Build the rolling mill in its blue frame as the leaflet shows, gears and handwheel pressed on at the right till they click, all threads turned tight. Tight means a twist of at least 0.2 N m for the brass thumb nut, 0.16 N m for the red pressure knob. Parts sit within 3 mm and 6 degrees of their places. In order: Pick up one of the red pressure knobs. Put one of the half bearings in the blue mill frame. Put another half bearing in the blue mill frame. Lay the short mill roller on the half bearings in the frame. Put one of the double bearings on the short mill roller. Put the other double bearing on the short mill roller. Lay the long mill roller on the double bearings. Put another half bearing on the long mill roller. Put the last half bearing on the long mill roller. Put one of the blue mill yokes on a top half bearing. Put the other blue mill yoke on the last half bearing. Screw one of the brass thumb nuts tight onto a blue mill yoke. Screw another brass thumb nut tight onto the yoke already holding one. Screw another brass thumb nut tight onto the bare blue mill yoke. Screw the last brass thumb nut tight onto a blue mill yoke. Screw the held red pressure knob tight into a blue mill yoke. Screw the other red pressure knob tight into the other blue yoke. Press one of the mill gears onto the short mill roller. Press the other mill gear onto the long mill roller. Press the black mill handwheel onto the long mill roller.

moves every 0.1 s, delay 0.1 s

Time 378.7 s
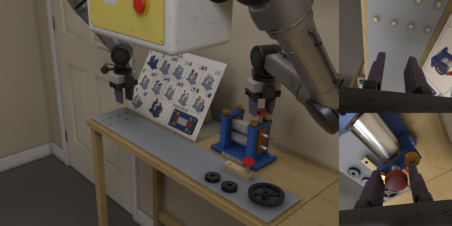C524 R572625534500600501594499533042e593586455 L457641601500600500575500566034e411528600

R500500500500446500500
R500500500499447500500
R500500500499447500500
R500500500500446500500
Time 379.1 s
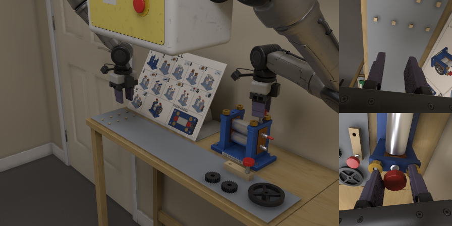C524 R572625534500600500543500590042e602578458 L457641601500600500575500566034e411528600

R500499500500446500500
R500499500500446500500
R500500500500450500485
R500500500500468500500
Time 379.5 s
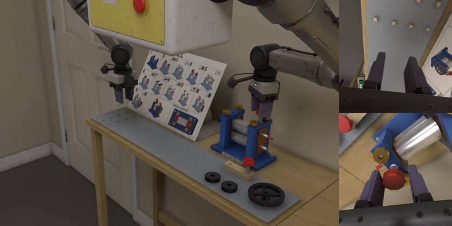C524 R572625534500600501466500594042e608570461 L457641601500600500575500566034e411528600

R500500500500491500500
R500500500500518500500
R499500502500539501500
R499500502501549501500
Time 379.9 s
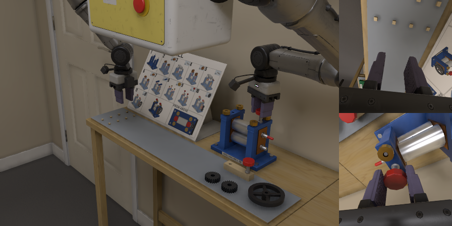C524 R573625534500600500465500594034e609568462 L458641601500600500575500566034e411528600

R499500502501551500493
R499500502501551500500
R499500502501551500500
R499500502501551501500
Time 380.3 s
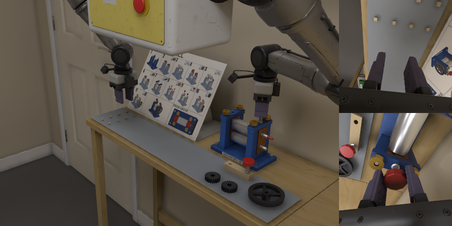C524 R573625534500600500545500589034e602577458 L458641601500600500575500566034e411528600

R499500502501551501500
R499500502501551500500
R499500502501551500500
R499500502501551500500
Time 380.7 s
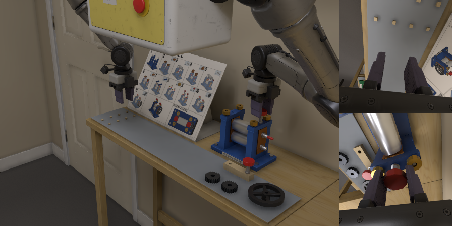C524 R573625534500600500593500537034e595584455 L457641601500600500575500566034e411528600

R499500502501552500500
R499500502501552500500
R499500502501551500500
R499499502501552501500
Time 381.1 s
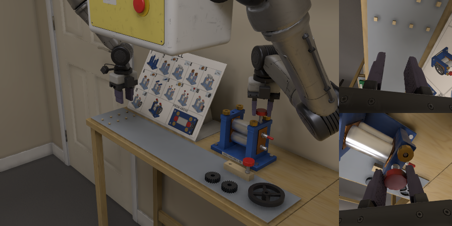C524 R573625534500600500597500474035e588589454 L457641601500600500575500566034e411528600

R499500501500552501500e474514500
R498500500500553501500
R497500500500549501500
R497501500500532501500
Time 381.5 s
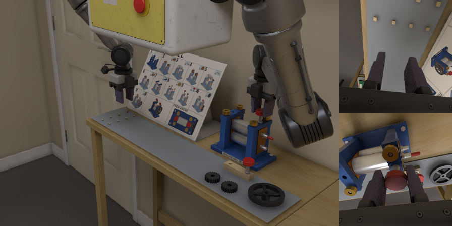C524 R573625534501600500555500417035e577595454 L458641601500600500575500566034e411528600

R497501501500514501500
hold
hold
R498501501501514500500
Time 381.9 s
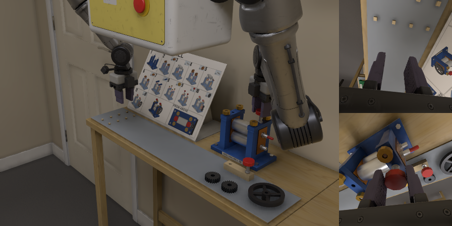C524 R573625534500600500539500408034e572597454 L458641601500600500575500566034e411528600

R498501501501525501500
R497501501501530501500
R497500502500529501510
R498500502500520500509
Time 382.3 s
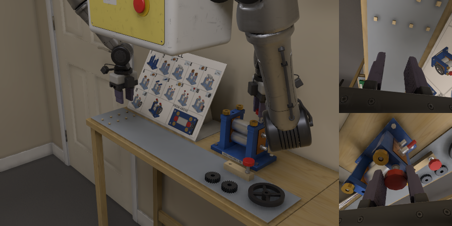C524 R573625534500600500504500400035e565600455 L458641601500600500575500566034e411528600

hold
hold
R500501499
hold
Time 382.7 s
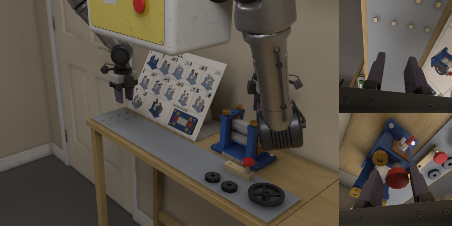C524 R573625534500600500497500400044e564600456 L457641601500600500575500566034e411528600

hold
hold
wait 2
R500487500
R500474500500499500503e510495505
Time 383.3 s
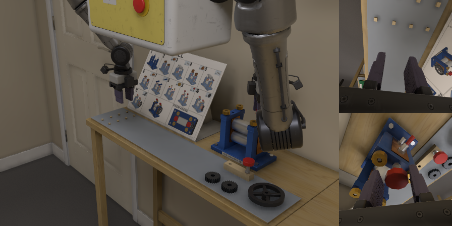C524 R572624534500600500497500400044e564600456 L457641601500600500575500566034e411528600

R498463497501494500500e539486501
R497464491500487500500e565475495
R495487482499478500500e565472485
R491514476499470500500e551476477
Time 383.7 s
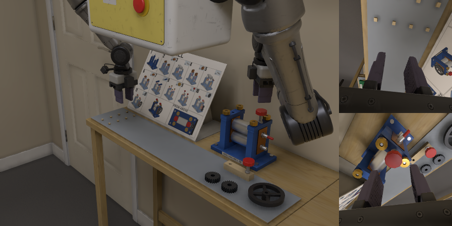C524 R571611531501600501515501401047e585591454 L458641601500600500575500566034e411528600

R487529473499466501500e532485473
R488530473499465501500e518492474
R489530474500465501500e511495475
R489529474500465501500e509495477
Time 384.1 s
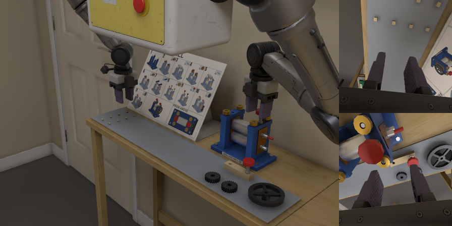C524 R567622521500600500556500417047e593587446 L457641601500600500575500566034e411528600

R489529474500465500500e509495479
R489529475500466500500e508495482
R489531475500467500500e502499482
R490531477500469500500e499501483
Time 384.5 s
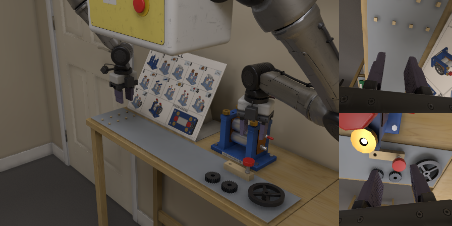C524 R561636509500600501592500460047e597585435 L457641601500600500575500566034e411528600

R493529485500480500500e497502490
R498525494500492500500
R500515499
hold
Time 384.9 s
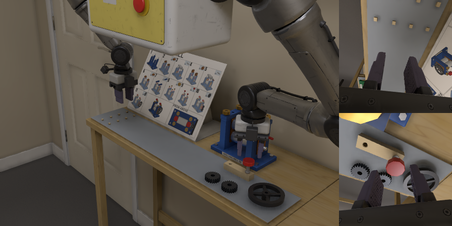C524 R560646505500600500598500478047e596586433 L457641601500600500575500566034e411528600

R500500500
hold
R500501500
R500508500
R501514501499500500500
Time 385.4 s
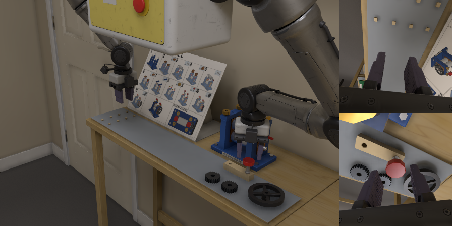C524 R560647505500600501598500478047e596586432 L457641601500600500575500566034e411528600

R500516501
R500514500
R500509499
R500503500
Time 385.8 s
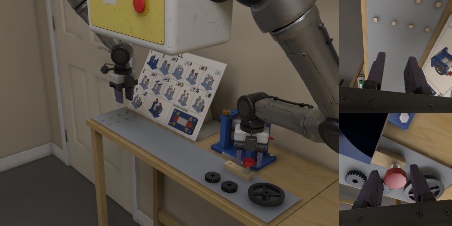C524 R560653505500600500598500478047e594588433 L457641601500600500575500566034e411528600

hold
hold
R500500500500501500460
R500500500500501500460
R500500500500500500460
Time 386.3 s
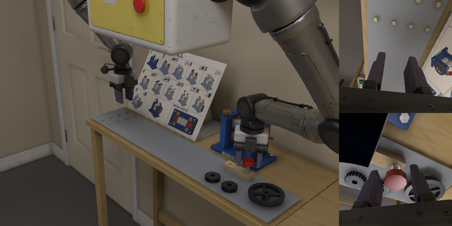C524 R560654505500600500597500478047e593588433 L457641601500600500575500566034e411528600

hold
R500500500500500500460
R500500500500500500464
hold
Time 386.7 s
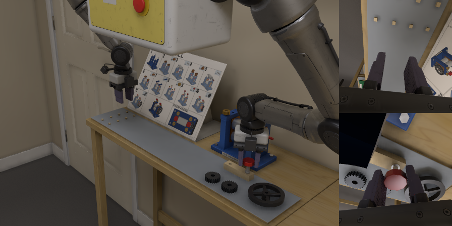C524 R560654505500600500597500477035e593588433 L457641601500600500575500566034e411528600

hold
R500498500
R500487500
R500474500
R501460500
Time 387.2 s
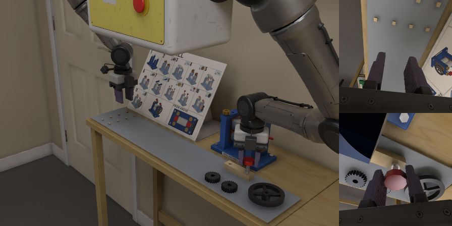C524 R560650505500600500597500477034e595587433 L457641601500600500575500566034e411528600

R500450501e515489503
R500446507e514489512
R499449517500501500500e509492522
R496461533500502500500
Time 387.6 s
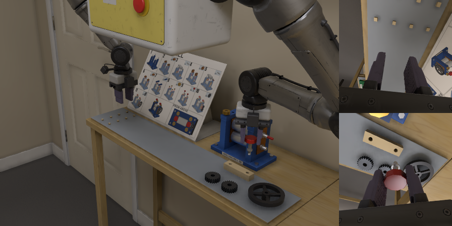C524 R560632506500600500597500477034e599584434 L457641601500600500575500566034e411528600

R494474546499503500500
R494484554499503500500
R494488556500503500500
R494490556501503500500
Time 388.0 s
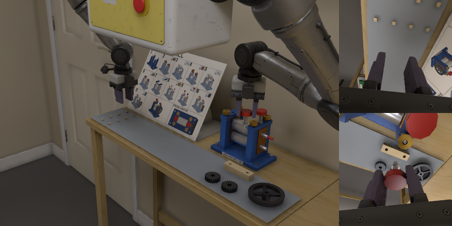C524 R557619526500600499596500473034e596583458 L457641601500600500575500566034e411528600

R494491556501503500500
R494493555500503500500
R494496550500503500500
R496507532
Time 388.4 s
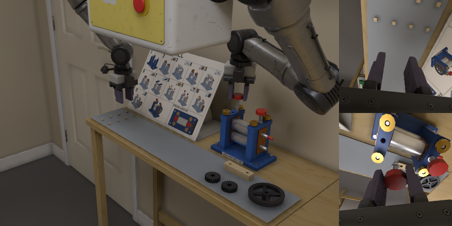C524 R555616550500600499595500469034e588579478 L457641601500600500575500566034e411528600

R498517513
R500515501
hold
hold
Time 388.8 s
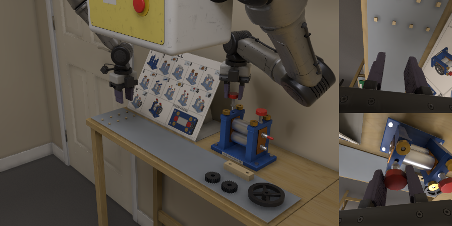C524 R554620555500600499595500468034e585579481 L457641601500600500575500566034e411528600

hold
R501504499
R502508498501501500500
R501509498
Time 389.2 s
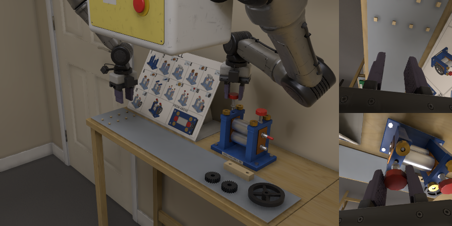C524 R554621555500600499595500468034e585580480 L457641601500600500575500566034e411528600

R500507499
R500506501
R500506501
Re502498501
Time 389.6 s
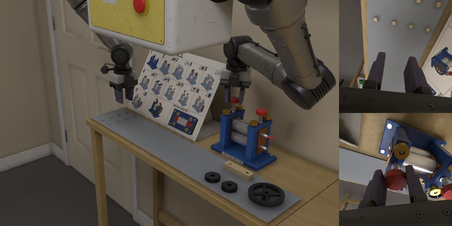C524 R555624555500600500594500467034e585581479 L457641601500600500575500566034e411528600

hold
hold
hold
R501501501500521499500
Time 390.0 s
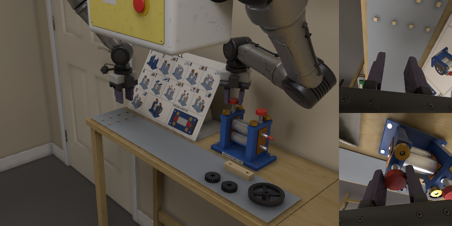C524 R554625555500600500595500467034e585580479 L457641601500600500575500566034e411528600

R501501501500542499500
R501501501500551500500
R501500501500552500500
R501500501500552499500
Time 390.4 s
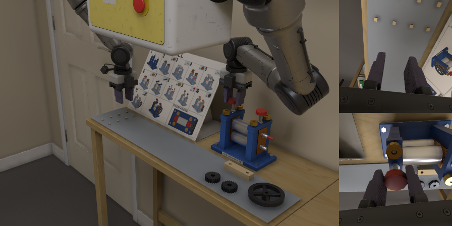C524 R554625555500600500569500428034e580585478 L457641601500600500575500566034e411528600

R501500501500552499500e478513496
R500500501500552500500
R500499501500553500500
R500499501500552500500
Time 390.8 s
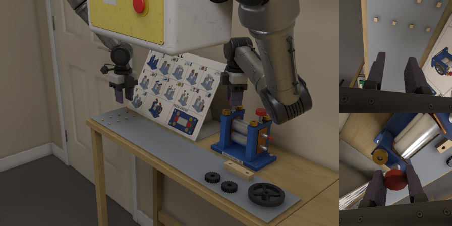C524 R554625555500600500501500400034e570591476 L457641601500600500575500566034e411528600

R500499501500549500510e475508499
R501499501500531500508
R501499501500509500500
R501499501500481500500
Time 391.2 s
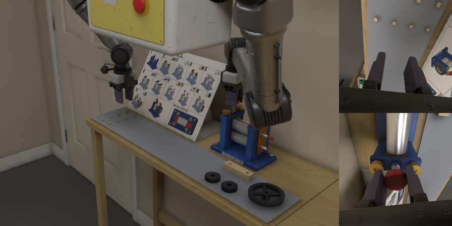C524 R554625554500600500440500420034e560594475 L457641601500600500575500566034e411528600

R500499501500460500500
R500500501500450500500
R500500500500448501500e529487503
R500500500500448501500
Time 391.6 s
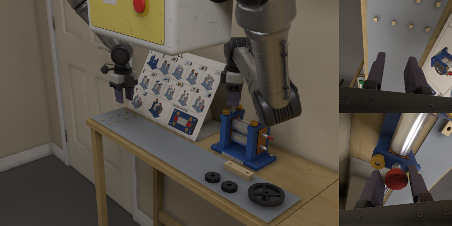C524 R554625555501600500483500401042e567592475 L457641601500600500575500566034e411528600

R501500500500448500500
R500500500500449500500
R500499500499449500500
R500500500499449500500
